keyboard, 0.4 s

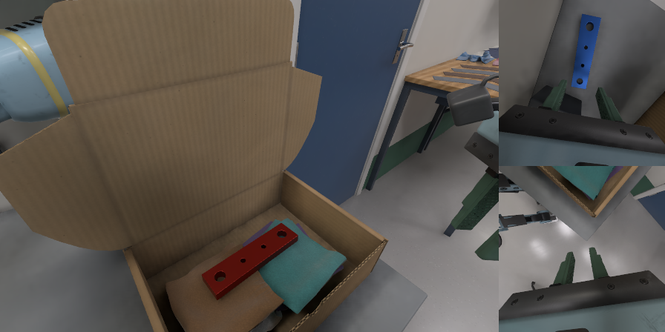R 248 214 170, -8 100 0, 1 0 100, 28. L -192 285 449, 2 99 10, 77 5 -63, 56. Base. Head 0 36. Camera 368, 0 59 81, 100 0 0

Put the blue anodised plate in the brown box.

L> d10 f29 w20 q2
